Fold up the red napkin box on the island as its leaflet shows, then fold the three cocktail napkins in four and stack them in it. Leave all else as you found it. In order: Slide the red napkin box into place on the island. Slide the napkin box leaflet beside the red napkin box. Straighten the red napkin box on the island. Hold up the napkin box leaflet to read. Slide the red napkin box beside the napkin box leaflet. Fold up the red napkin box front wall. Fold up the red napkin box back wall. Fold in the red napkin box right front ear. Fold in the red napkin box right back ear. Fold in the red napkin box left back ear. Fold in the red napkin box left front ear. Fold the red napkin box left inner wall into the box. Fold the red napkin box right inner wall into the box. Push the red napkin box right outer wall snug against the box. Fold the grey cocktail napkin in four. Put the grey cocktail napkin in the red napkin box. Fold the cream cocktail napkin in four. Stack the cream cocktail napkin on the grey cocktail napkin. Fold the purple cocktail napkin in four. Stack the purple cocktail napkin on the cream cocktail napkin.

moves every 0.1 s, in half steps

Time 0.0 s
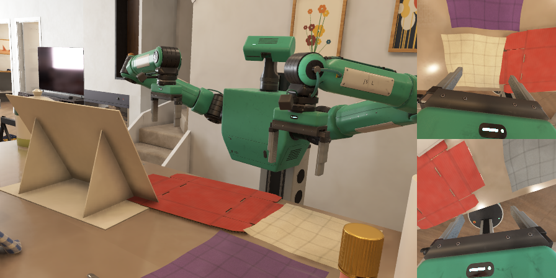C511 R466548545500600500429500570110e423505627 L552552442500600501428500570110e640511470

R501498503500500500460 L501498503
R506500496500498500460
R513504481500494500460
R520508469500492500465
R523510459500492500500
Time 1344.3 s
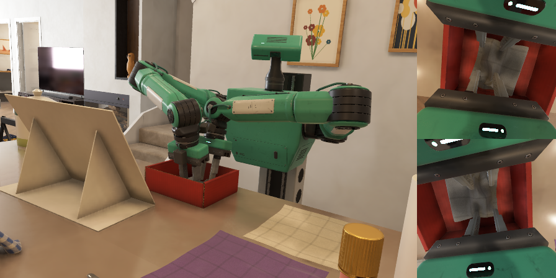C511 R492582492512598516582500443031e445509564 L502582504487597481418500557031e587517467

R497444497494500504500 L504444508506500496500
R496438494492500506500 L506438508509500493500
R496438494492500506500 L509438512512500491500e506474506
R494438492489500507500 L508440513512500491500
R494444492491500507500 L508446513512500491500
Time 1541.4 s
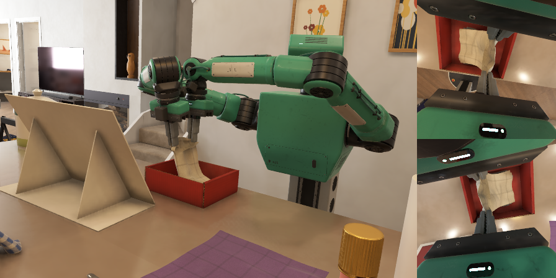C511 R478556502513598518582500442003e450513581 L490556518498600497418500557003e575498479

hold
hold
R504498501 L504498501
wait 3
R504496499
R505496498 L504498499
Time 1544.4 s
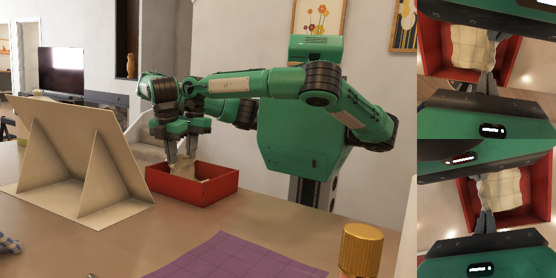C511 R478569503513598517582499443003e448518584 L490570519498600496419501558003e573504478

R520508490 L520508490e514498486
R523508489 L520508490
R521508488 L521508488
R519508490 L521508488
R520508492 L519510490
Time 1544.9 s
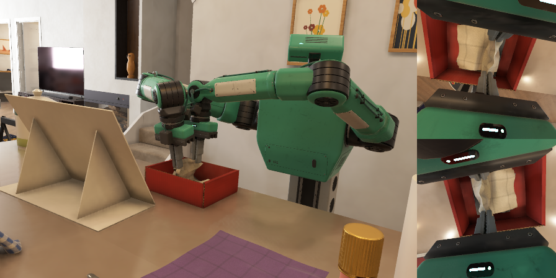C511 R482572500513598517582499443003e448519580 L494572516498600496419501558003e576504474

R520510492 L518510492
R518510492 L518510492
R518512492 L517510493
R515512493 L515512493
R515512493 L515512493
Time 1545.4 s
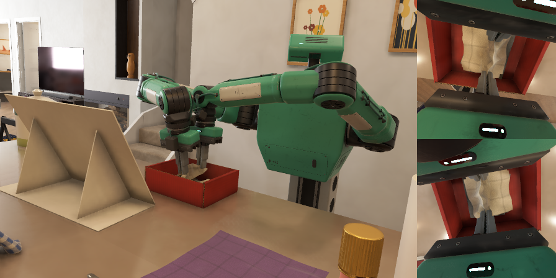C511 R486576498513598517582499443003e449520577 L498576514498600496419501558003e579505471

R515512493 L515512493
R515512495 L513510494
R512510496 L512512496
R510510495 L512512496
R510510495 L510510495
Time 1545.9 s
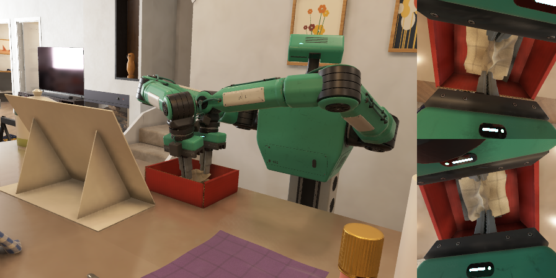C511 R489579497513598517582499443003e450522574 L501580512498600496419501558003e581506468

R510510495 L510508495
R510508497 L510508497e504502495
R507508498 L510508497e503500497
R507506498 L507504498
L504502499
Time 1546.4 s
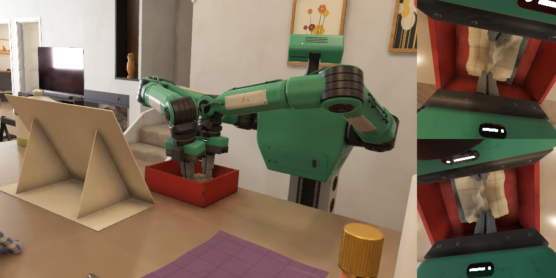C511 R491582496513598517582499443003e450523572 L503582511498600496419501558003e582506467

hold
hold
hold
R502502501501502503500 L502504501501498503500
R502506501 L502508501
R502510501 L502512501
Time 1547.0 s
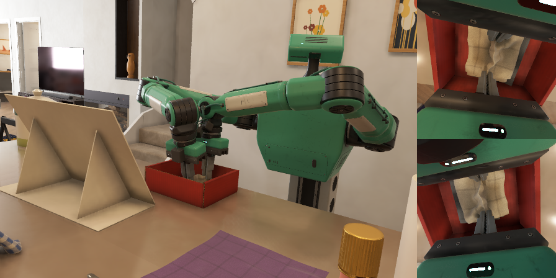C511 R491583495512598518582500442003e450523572 L503583511497600497418500557003e582507467

R502512501 L502512501
R499512502 L501512503
R501510503 L501510503
R502506501
hold
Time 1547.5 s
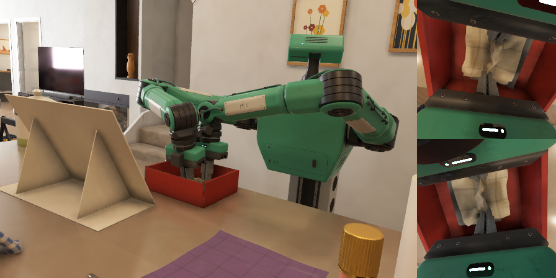C511 R491586496512598518582500442003e450524572 L502586511497600496418500557003e581509467

L504500501
hold
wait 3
R504502501
L502502501
hold
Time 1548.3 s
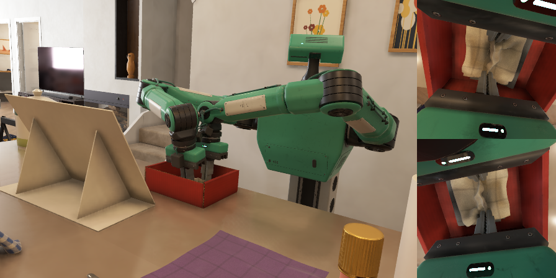C511 R491586496512598518582500442003e450525572 L502587511497600496418499557003e581509467

hold
R502500501 L504500499
L504500499
R502502501
L502502501
